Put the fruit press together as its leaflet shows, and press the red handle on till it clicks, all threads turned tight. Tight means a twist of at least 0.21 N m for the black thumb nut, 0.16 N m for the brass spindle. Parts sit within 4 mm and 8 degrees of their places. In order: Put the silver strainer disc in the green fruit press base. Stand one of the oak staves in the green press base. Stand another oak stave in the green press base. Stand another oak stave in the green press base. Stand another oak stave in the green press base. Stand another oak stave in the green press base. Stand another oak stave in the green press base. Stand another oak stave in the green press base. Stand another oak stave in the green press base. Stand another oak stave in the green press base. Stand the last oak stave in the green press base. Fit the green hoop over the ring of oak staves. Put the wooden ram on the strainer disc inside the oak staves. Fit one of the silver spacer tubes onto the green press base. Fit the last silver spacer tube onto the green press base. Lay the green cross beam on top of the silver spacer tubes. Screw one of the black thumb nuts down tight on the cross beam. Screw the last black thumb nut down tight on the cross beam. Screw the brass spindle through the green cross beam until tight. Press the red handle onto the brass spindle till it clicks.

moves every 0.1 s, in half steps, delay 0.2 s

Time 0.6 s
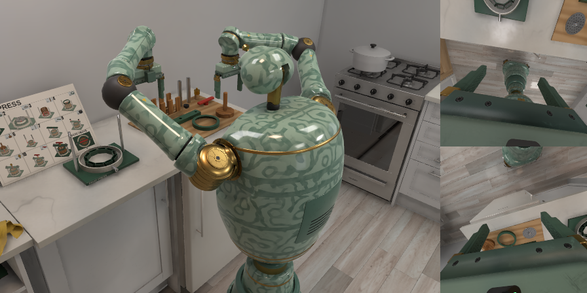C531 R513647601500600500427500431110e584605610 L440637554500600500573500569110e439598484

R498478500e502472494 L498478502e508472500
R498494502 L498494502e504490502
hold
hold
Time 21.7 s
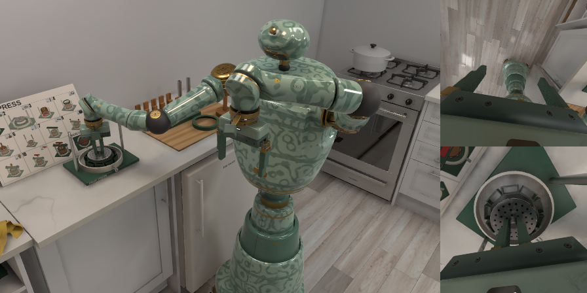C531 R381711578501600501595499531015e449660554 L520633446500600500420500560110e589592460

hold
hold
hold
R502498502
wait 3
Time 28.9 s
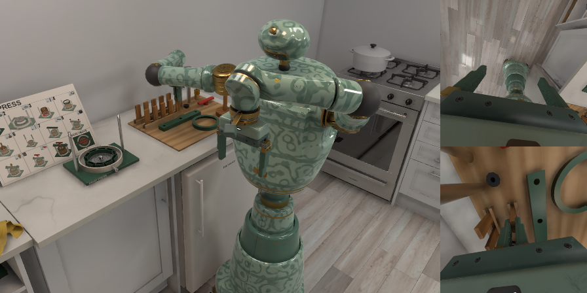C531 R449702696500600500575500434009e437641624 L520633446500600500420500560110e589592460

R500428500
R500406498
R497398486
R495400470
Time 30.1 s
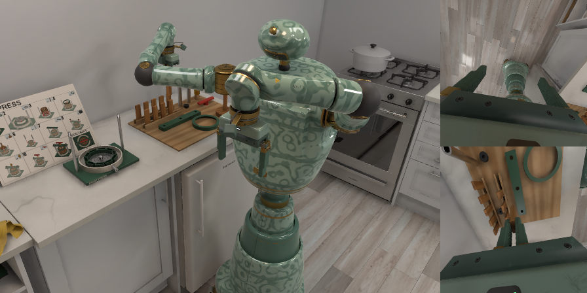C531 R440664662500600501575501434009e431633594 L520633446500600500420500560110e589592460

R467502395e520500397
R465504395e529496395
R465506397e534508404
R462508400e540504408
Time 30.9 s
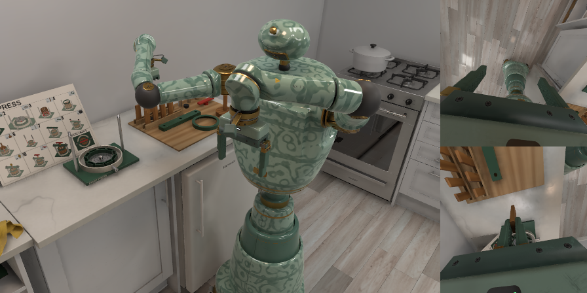C531 R424666620500600501575501434009e445637553 L520633446500600500420500560110e589592460

R446524410e536514458
R444526412e531518469
R444526412500500500500e527522475
R442526414e519522483
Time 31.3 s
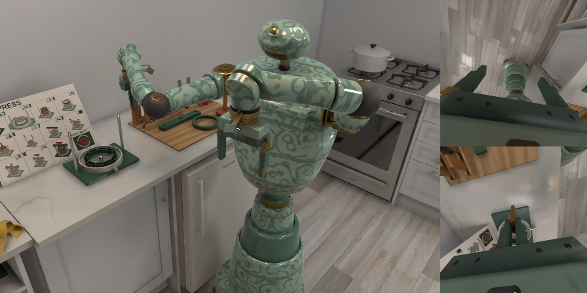C531 R412671600501600501575500433009e453641543 L520633446500600500420500560110e589592460

R442530414e512522491
R442536416e508526498
R449550426
R459562440e503554514
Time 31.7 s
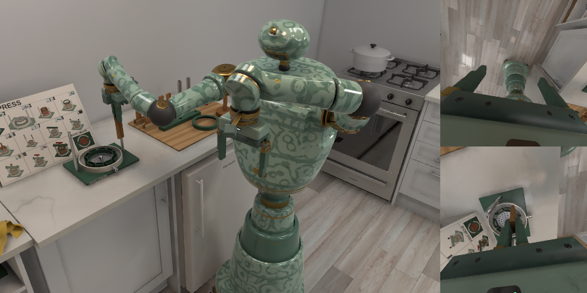C531 R399678580501600502575500433009e456646540 L520633446500600500420500560110e589592460

R476560465e504542510
R489548486
R498526496
R500508500498502500500
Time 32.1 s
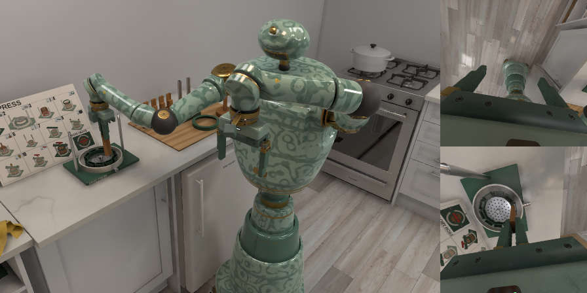C531 R392692569501600502575501434009e457656543 L520633446500600500420500560110e589592460

R500500502
R500500502500500500500
hold
R502508502
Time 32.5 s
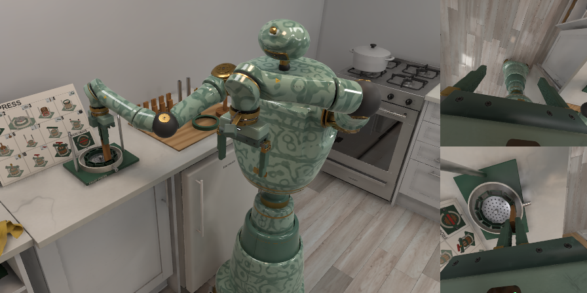C531 R392693569501600501574500433009e457657543 L520633446500600500420500560110e589592460

R500516502
R500520502
R500522502
R502522502
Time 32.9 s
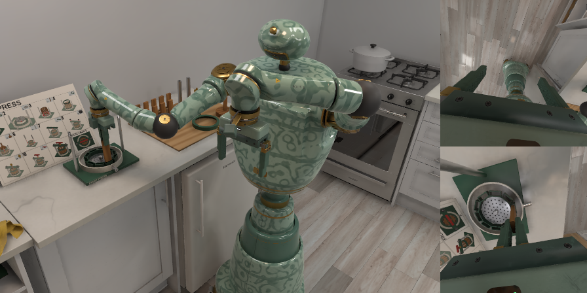C531 R392695569501600501574500433009e457660544 L520633446500600500420500560110e589592460

R502518500
R502510500
hold
R500502502
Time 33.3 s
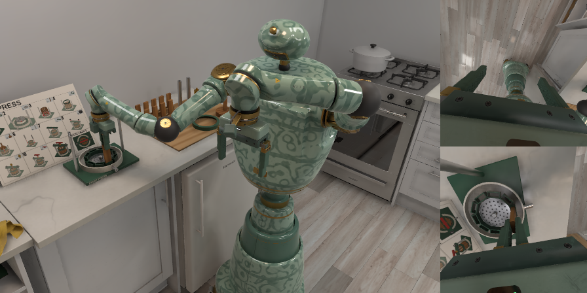C531 R392699569500600501574500433009e458663545 L520633446500600500420500560110e589592460

hold
R500502502500500500523
hold
hold
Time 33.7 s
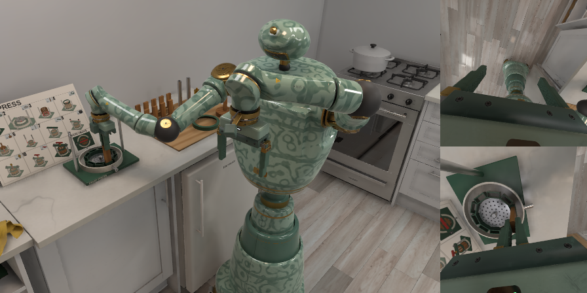C531 R392700569500600501574500433014e458663545 L520633446500600500420500560110e589592460

hold
R502494500
R502478500
R502460504
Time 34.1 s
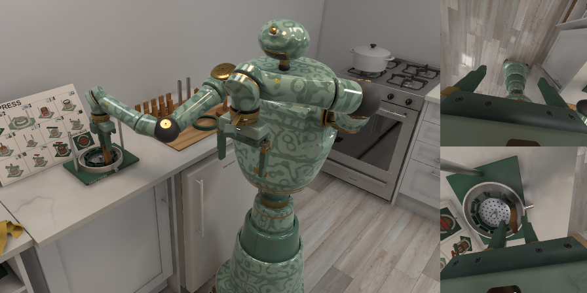C531 R392700569500600501574501433032e458663545 L520633446500600500420500560110e589592460

R517450519
R536452538
R557470558
R573490575
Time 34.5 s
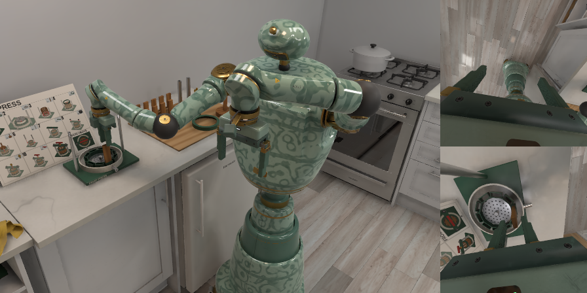C531 R394691572500600501574501433032e458655541 L520633446500600500420500560110e589592460

R578498583
R576500585
R574500587
R570500591502498498500
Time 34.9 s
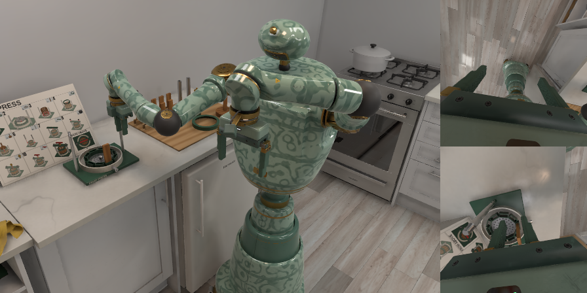C531 R410689588500600500574501433032e459651538 L520633446500600500420500560110e589592460

R566500593
R562500595
R558500600
R552500602
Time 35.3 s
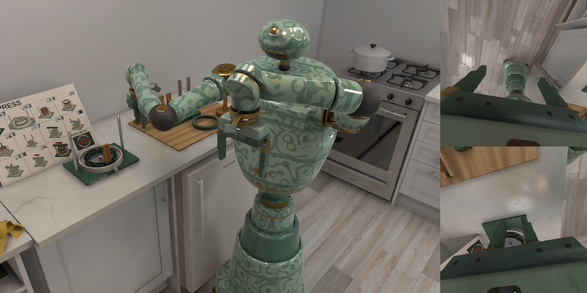C531 R425689608500600500575500434032e453647544 L520633446500600500420500560110e589592460

R547498604
R539498608
R531500611
R523500613
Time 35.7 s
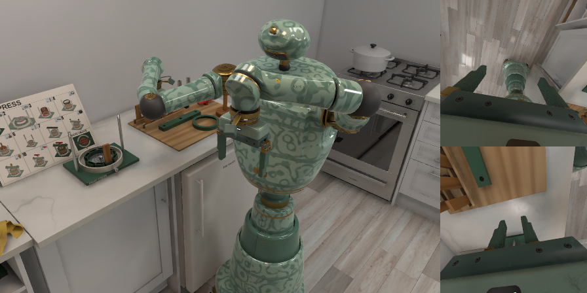C531 R436688630500600500575500434032e440642561 L520633446500600500420500560110e589592460

R513498614
R507498616
R503498616
R503500614502498502500
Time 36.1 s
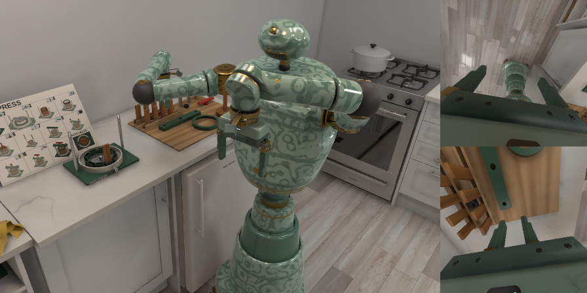C531 R440688657501600500575499434032e432640585 L520633446500600500420500560110e589592460

R503502612
R503506606
R501518576
R502528544
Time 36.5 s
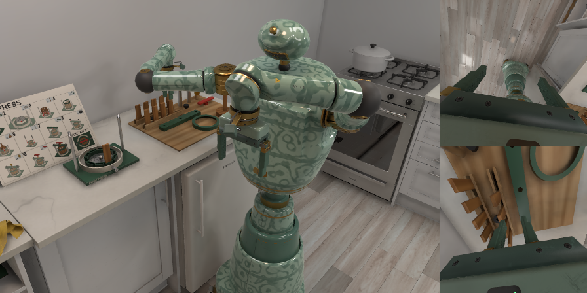C531 R441689678501600499576499435032e432639609 L520633446500600500420500560110e589592460

R499518518
R500504506
R500500502502500500500
hold
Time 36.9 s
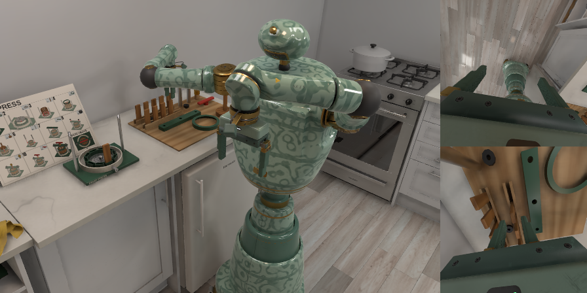C531 R441693686500600500576500435032e434640614 L520633446500600500420500560110e589592460

R500502500
R500516500
R500532500
R500540502
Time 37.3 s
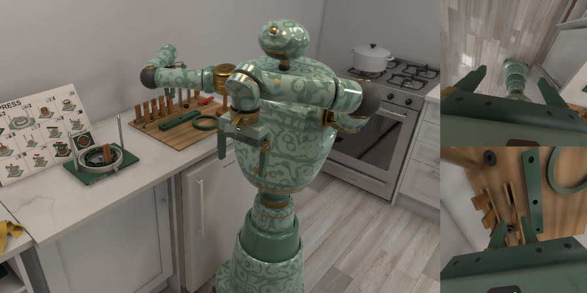C531 R441694686501600501576500435032e434641614 L520633446500600500420500560110e589592460

R502538502
R500522500
R500506500
hold
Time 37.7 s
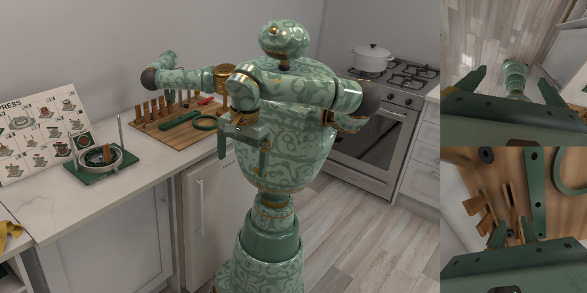C531 R441702687501600500576500435032e434643614 L520633446500600500420500560110e589592460

R502498500500500500468
hold
hold
hold
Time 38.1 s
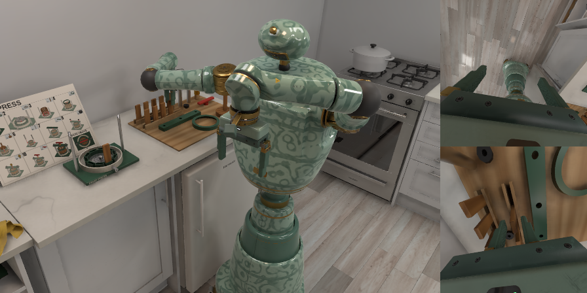C531 R441702686500600500576500435009e434643614 L520633446500600500420500560110e589592460

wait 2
R500480500
R500454500
R500426500
R500406498
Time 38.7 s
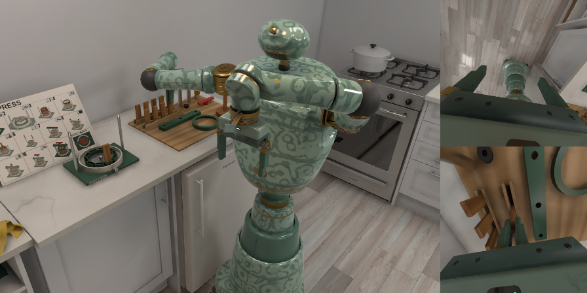C531 R441699686501600501576500435009e434641614 L520633446500600500420500560110e589592460

R497398486500502500500
R495400470500504500500
R488412446498508500500
R481428425498512500500
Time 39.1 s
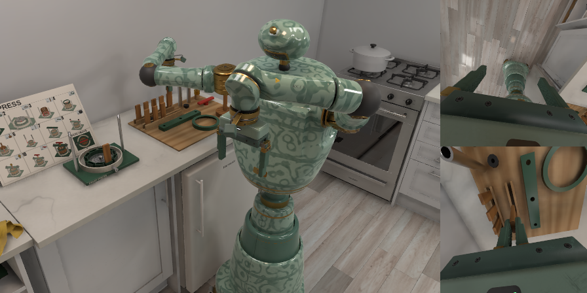C531 R440676683501600502575501434009e433635611 L520633446500600500420500560110e589592460

R478450409498514500500
R476468399498514500500
R473480395498514500500
R473488395498514500500
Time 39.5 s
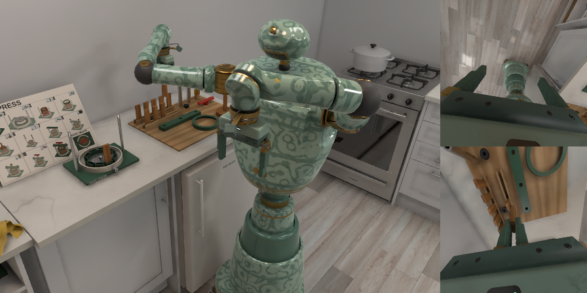C531 R435664664500600502568501427009e431630594 L520633446500600500420500560110e589592460

R471490395498516498500
R469492395498516498500
R465492395498514500500
R463492397496514500500e534496414
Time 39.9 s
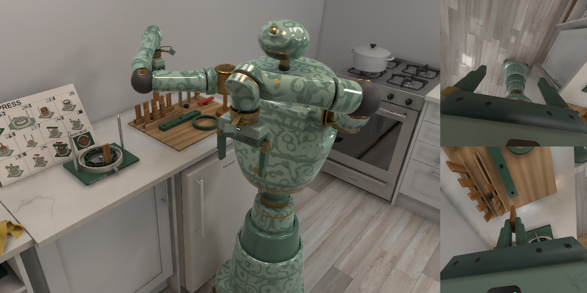C531 R428662641500600502559501419009e435632572 L520633446500600500420500560110e589592460

R459492398496516498500e539486420
R458490400498516500500e541486428
R454490402500516500500e539490438
R450490402498514500500e538488446
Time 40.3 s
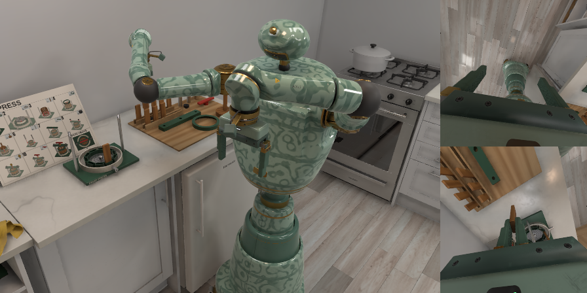C531 R420661621501600501550501414009e443631555 L520633446500600500420500560110e589592460

R448490404498514500500e532488459
R446490408498516500500e527490469
R442492410498514500500e521488477
R438492411498514502500e517486483
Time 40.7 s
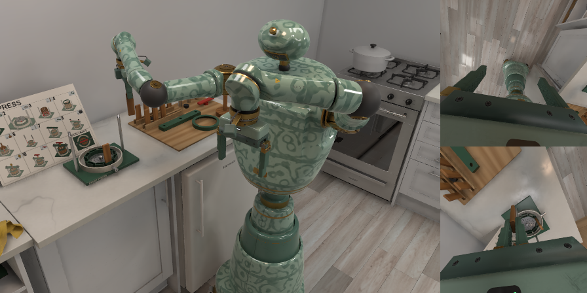C531 R409658600501600502540501408009e450629545 L520633446500600500420500560110e589592460

R438498411500514502500e508492492
R440508415500514500500e500504500
R442528418498514502500e494522504
R447550428498512502500e490542508
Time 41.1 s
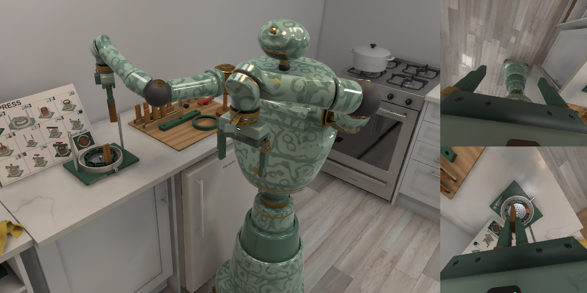C531 R393658578502600502528502404009e452627543 L520633446500600500420500560110e589592460

R462576448498510502500
R475594467498506502500
R487604485
R496602498
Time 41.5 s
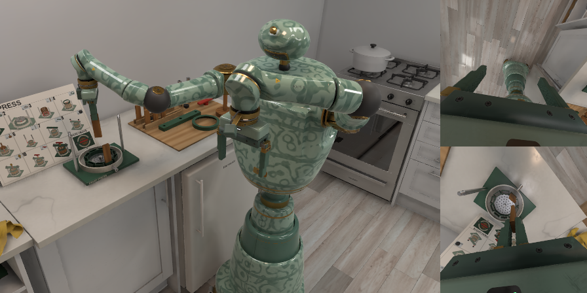C531 R385671566501600502521502402009e450641545 L520633446500600500420500560110e589592460

R500580504
R500556504
R502528504
R502508504
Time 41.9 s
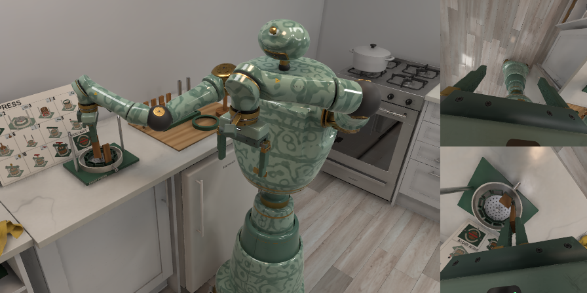C531 R384692565501600501521501402009e452656548 L520633446500600500420500560110e589592460

hold
hold
R500508502
R500516502
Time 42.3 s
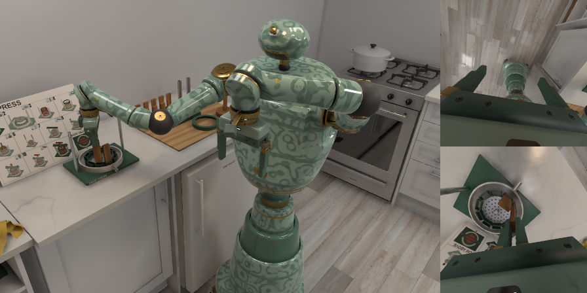C531 R384693565500600501521501402009e452657548 L520633446500600500420500560110e589592460

R500522502
R502522500
R500522500
R500518500
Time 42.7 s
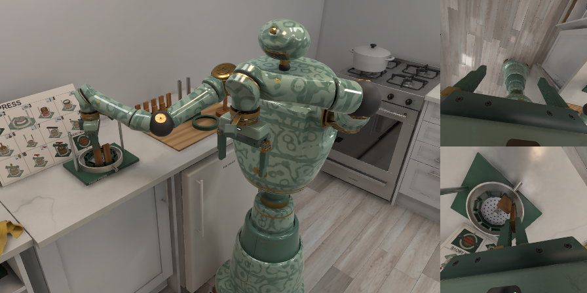C531 R384697565500600502521501402009e452660549 L520633446500600500420500560110e589592460

R500510502
hold
hold
hold
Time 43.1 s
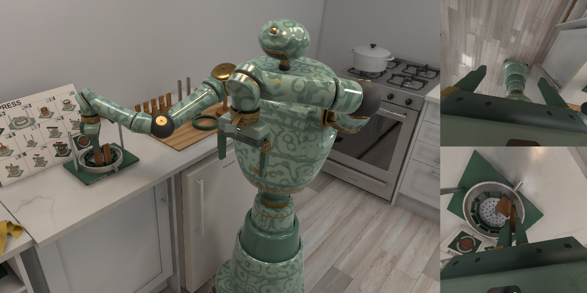C531 R384700565500600501521501402009e453662550 L520633446500600500420500560110e589592460

R502502500500502500523
hold
hold
R500500502
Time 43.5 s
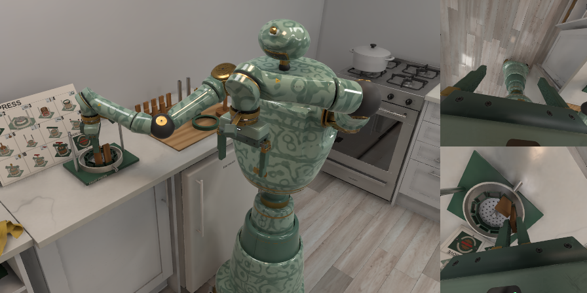C531 R384700565500600501520501402032e453662550 L520633446500600500420500560110e589592460

R500488502
R500470502
R501454512500498500500
R501448530500494500500
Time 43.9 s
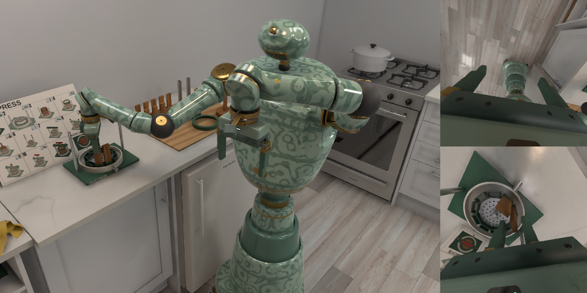C531 R384697565500600501520501402032e452660550 L520633446500600500420500560110e589592460

R501460560500492500500
R502480588500488500500
R505494604500486498500
R507498608500486498500
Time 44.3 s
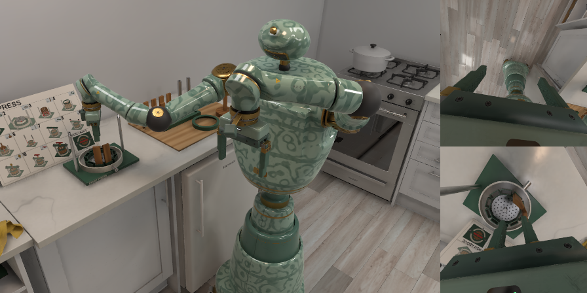C531 R384689577500600501527501404032e449654551 L520633446500600500420500560110e589592460

R513500608502484500500
R517500605502484502500
R521498605502486500500
R525498605500486500500
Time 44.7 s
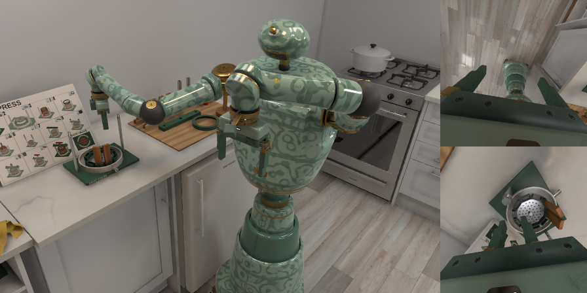C531 R387689601500600501538501407032e443651558 L520633446500600500420500560110e589592460

R531500603500484500500
R534500601502484500500
R538498598502484500500e478480545
R544498596502484500500e480476545
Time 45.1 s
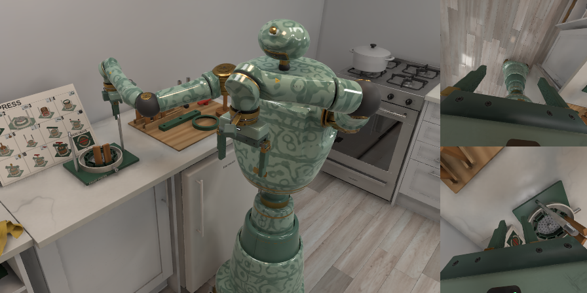C531 R393689624500600501549500413032e438648568 L520633446500600500420500560110e589592460

R550498596502486500500
R554498594502486500500
R558498590500484500500
R560498587500484500500
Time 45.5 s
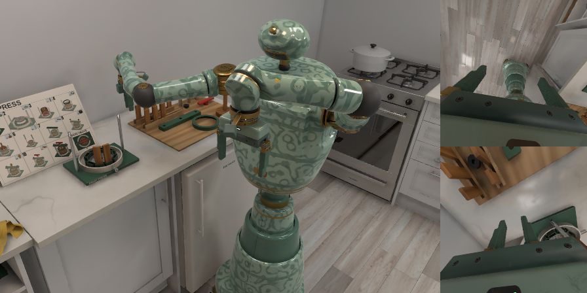C531 R406689647500600501560500420032e434643579 L520633446500600500420500560110e589592460

R564498585502484500500
R570500581502484500500
R571502577502484500500
R573504573502484500500
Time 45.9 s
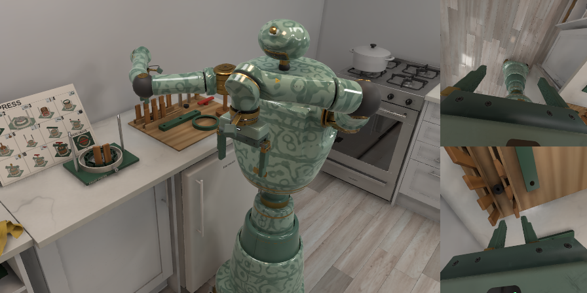C531 R418689664500600500569500427032e431638592 L520633446500600500420500560110e589592460

R563512557500488498500
R537524532500494498500
R517524513502496500500
R506512504
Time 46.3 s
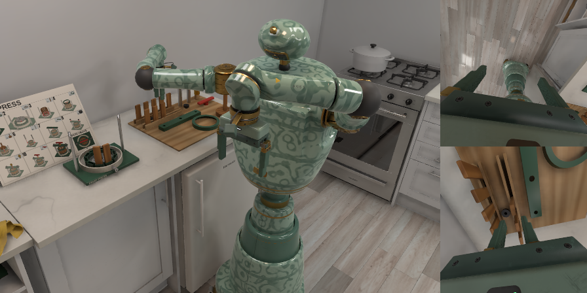C531 R431693676501600500575500434032e432637603 L520633446500600500420500560110e589592460

hold
hold
hold
R500516502
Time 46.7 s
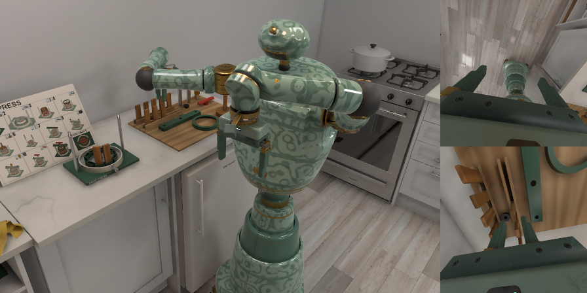C531 R432693676501600501576500435032e432638603 L520633446500600500420500560110e589592460

R500534500
R500540500
R500536500
R500522500
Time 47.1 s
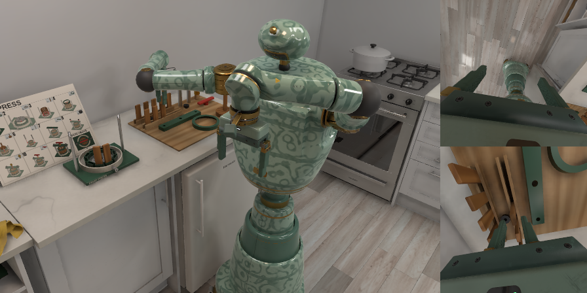C531 R432701676501600501576500435032e432640603 L520633446500600500420500560110e589592460

hold
hold
R502498500500500500468
hold
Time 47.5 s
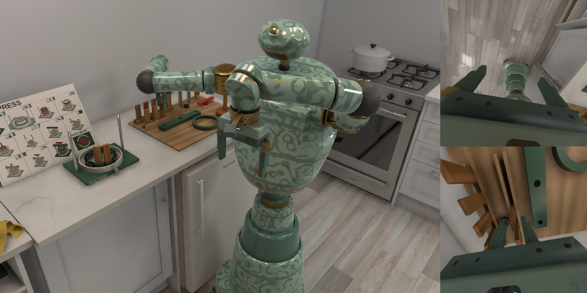C531 R432702676501600501576500435032e432641603 L520633446500600500420500560110e589592460

hold
hold
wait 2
R500480502
R500456502
